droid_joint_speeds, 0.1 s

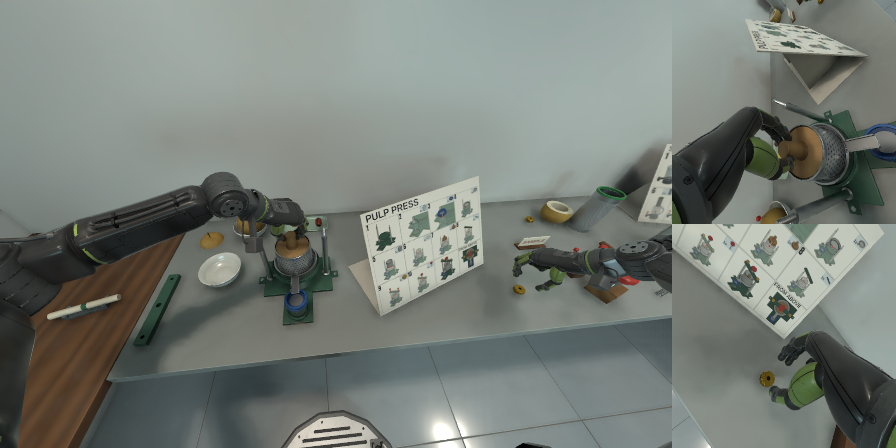R joints 77 83 -107 63 143 -44 -73, 423 -595 66, 0 0 -100, 90 43 0, 42, tips 15 18 124, 24 75 125, 6 75 126, -10 40 66, -21 39 60. L joints 82 41 -83 103 74 -54 -9, 526 77 198, 27 10 -96, -37 93 -1, 20, tips 15 -29 124, 24 -64 125, 6 -65 125, -10 -43 56, -22 -42 51. Torso joints 450. Base. Camera 106 -9 624, 73 -6 -68, -8 -100 0

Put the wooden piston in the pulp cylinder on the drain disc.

[-0.02, -0.01, 0.00, -0.01, 0.02, 0.01, -0.02, 0.56, 0.000, 0.000, 0.000, 0.000, 0.000, 0.000, 0.000, 0.000, 0.000, 0.000, 0.000, 0.000, 0.000, 0.000, 0.000, -0.12, 0.02, -0.17, -0.04, -0.15, 0.23, 0.01, 0.94, 0.000, 0.000, 0.000, 0.000, 0.000, 0.000, 0.000, 0.000, 0.000, 0.000, 0.000, 0.000, 0.000, 0.000, 0.000, 0.006, 0.000, 0.000, 0.00]
